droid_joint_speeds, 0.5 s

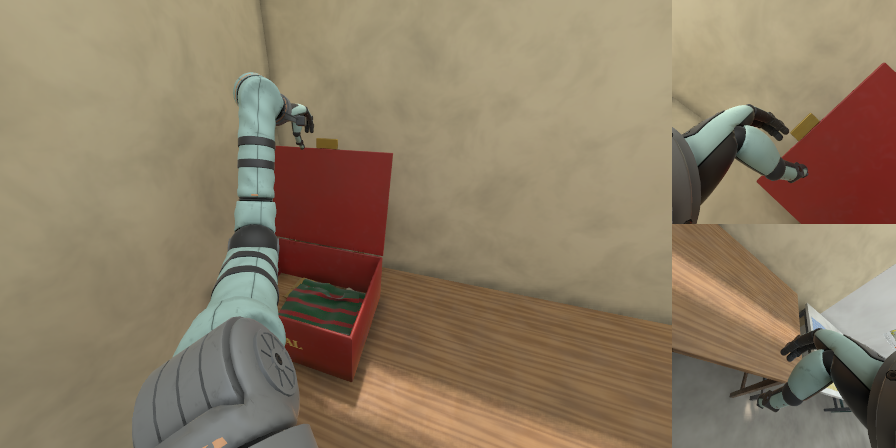R joints 25 64 -25 132 73 -90 69, 407 -238 1023, 0 0 -100, 97 25 0, 62, tips 12 2 105, 18 76 105, 4 76 105. L joints 30 71 54 80 65 -108 29, 346 752 1344, 36 31 -88, -66 -58 -48, 48, tips 13 -9 105, 18 -70 105, 3 -70 105. Torso joints 339. Base. Head 60 29. Camera 59 80 1495, 42 76 -50, 87 -50 -4

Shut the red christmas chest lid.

[0.00, 0.00, 0.00, 0.00, 0.00, 0.00, 0.00, 0.24, 0.000, 0.000, 0.000, 0.000, 0.000, 0.000, 0.000, 0.000, 0.000, 0.62, 0.30, -0.73, -0.95, -0.18, 0.68, -0.42, 0.41, 0.000, 0.000, 0.000, 0.000, 0.000, 0.000, 0.000, 0.000, 0.000, 0.000, 0.000, 0.000, 0.000, 0.00, 0.00]
